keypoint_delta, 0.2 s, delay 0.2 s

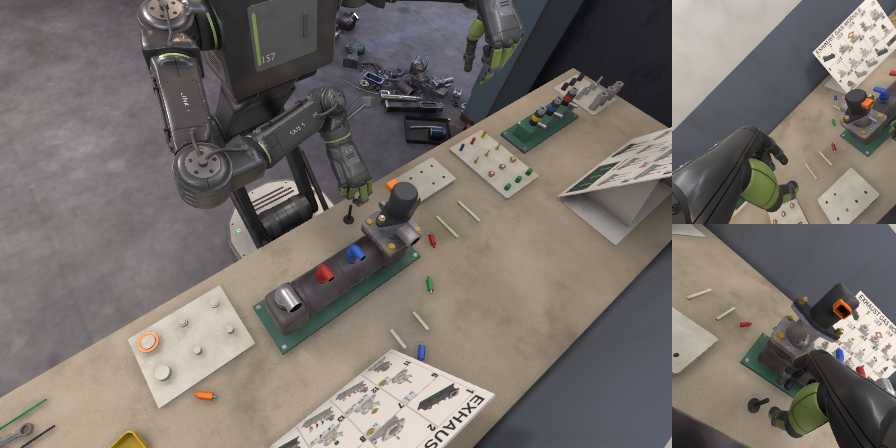R 83 699 526, -1 100 0, 58 1 -81, 31, tips 15 23 124, 23 69 125, 6 70 125, -10 40 66, -22 39 59. L 304 437 635, 0 100 0, -44 0 90, 15, tips 15 -26 124, 15 -67 125, 7 -44 74, -10 -40 66, -21 -39 60. Base. Camera 821, 5 85 53, 100 -6 0

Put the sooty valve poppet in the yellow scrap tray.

R500514500497501503503501496t500500501i500501501m500501499r500500501l500500501 L499499500502500496498500504t500500500i500500500m500500500r500500500l499500499 B500500500
